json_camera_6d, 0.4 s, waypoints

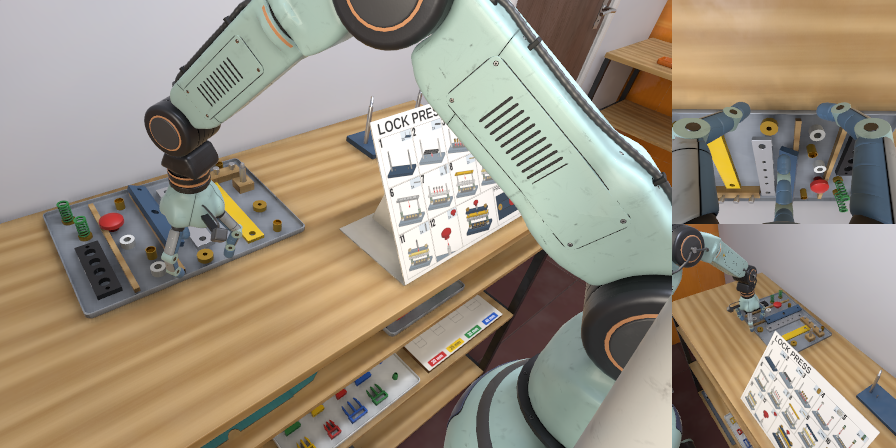R -236 45 772, -14 72 68, -98 -1 -19, 84, tips 0 -51 147, 43 25 146, -43 25 147. Base. Camera 612, 9 -76 -64
{"arm": {"position": [-0.236, 0.045, 0.772], "rotation": [0.129, 0.691, -0.711, -0.982, -0.010, -0.188], "gripper": 0.084, "thumb": [0.000, -0.051, 0.147], "index": [0.043, 0.025, 0.146], "middle": [-0.043, 0.025, 0.147]}, "base": [0.000, 0.000, 0.000]}

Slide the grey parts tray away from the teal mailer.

{"arm": {"position": [-0.257, 0.031, 0.806], "rotation": [0.102, 0.765, -0.636, -0.972, -0.060, -0.227], "gripper": 0.090, "thumb": [0.000, -0.053, 0.147], "index": [0.046, 0.027, 0.146], "middle": [-0.046, 0.026, 0.146]}, "base": [0.000, 0.000, 0.000]}
